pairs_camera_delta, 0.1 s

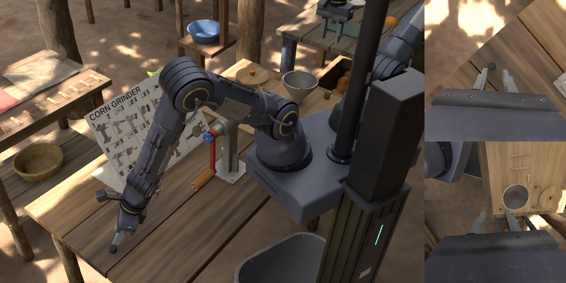R 403 -357 1529, 0 77 64, -78 -40 48, 42. L -262 259 1248, -41 72 55, -9 -64 76, 33. Base. Camera 1856, -1 -77 -64

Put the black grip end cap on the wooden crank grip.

R: position x=+0 y=+0 z=+0 | L: position x=-1 y=+4 z=+1 rotation rx=+0.1 ry=+0.0 rz=-0.1 | base forward=+0 left=+0 turn_left=+0.0
